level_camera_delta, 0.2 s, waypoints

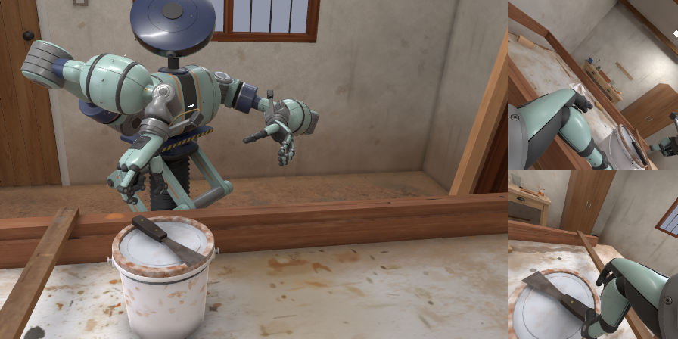R -200 459 832, 10 98 -18, -56 -10 -82, 30, tips 16 16 107, 16 78 107, 6 44 71, -10 41 63. L 47 458 1158, -63 18 -76, -78 -7 62, 96, tips 15 12 123, 21 -106 124, 4 -107 125, -13 -107 122. Camera 719, 2 41 91, 100 -4 0

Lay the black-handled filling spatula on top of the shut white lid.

R472458544472475480500t500500500i500501500m500499502r500500502 L500500500t500500500i500500500m500500500
